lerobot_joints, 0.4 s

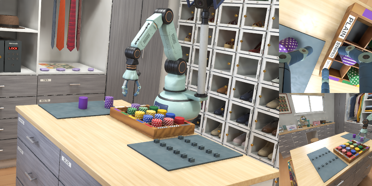R joints -12 17 115 -2 41 -68, 413 87 129, 0 0 -100, 15 99 0, 63, tips 0 -40 146, 34 20 146, -35 20 147. Torso joints 299. Base. Camera 1680 1921 601, -58 -79 -20, -81 57 10
{"j1.pos": -11.8, "j2.pos": 17.4, "j3.pos": 115.3, "j4.pos": -2.0, "j5.pos": 41.5, "j6.pos": -68.1, "grip.pos": 44, "thumb_x.pos": 0.0, "thumb_y.pos": -39.7, "thumb_z.pos": 146.3, "index_x.pos": 34.0, "index_y.pos": 19.5, "index_z.pos": 146.1, "middle_x.pos": -34.5, "middle_y.pos": 19.5, "middle_z.pos": 146.6, "t1.pos": 299.0, "forward.pos": 0.0, "left.pos": 0.0, "turn_left.pos": 0.0}

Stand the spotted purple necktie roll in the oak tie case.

{"j1.pos": 0.5, "j2.pos": 21.4, "j3.pos": 108.5, "j4.pos": -0.2, "j5.pos": 44.3, "j6.pos": -76.7, "grip.pos": 45, "thumb_x.pos": 0.0, "thumb_y.pos": -39.7, "thumb_z.pos": 146.2, "index_x.pos": 34.2, "index_y.pos": 19.6, "index_z.pos": 146.1, "middle_x.pos": -34.5, "middle_y.pos": 20.1, "middle_z.pos": 146.6, "t1.pos": 299.0, "forward.pos": 0.1, "left.pos": 0.0, "turn_left.pos": 0.0}
